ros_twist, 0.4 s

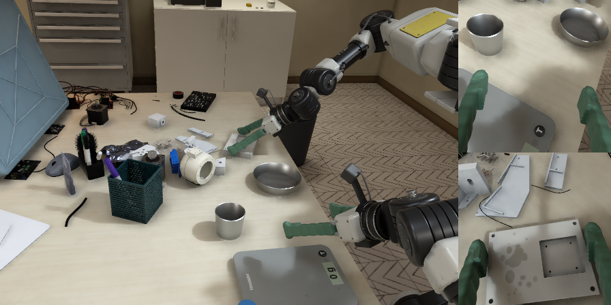R 561 -617 26, 69 -32 -64, -42 -91 0, 121. L 504 -119 104, 30 -75 -59, -93 -37 1, 114. Camera 818 471 623, -18 -85 -50, -98 18 6

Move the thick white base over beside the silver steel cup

right_twist: {linear: {x: -0.001, y: 0.007, z: 0.020}, angular: {x: 0.00, y: 0.00, z: 0.03}}
right_gripper: {position: 0.112}
left_twist: {linear: {x: 0.000, y: 0.000, z: 0.000}, angular: {x: 0.00, y: 0.00, z: 0.00}}
left_gripper: {position: 0.113}
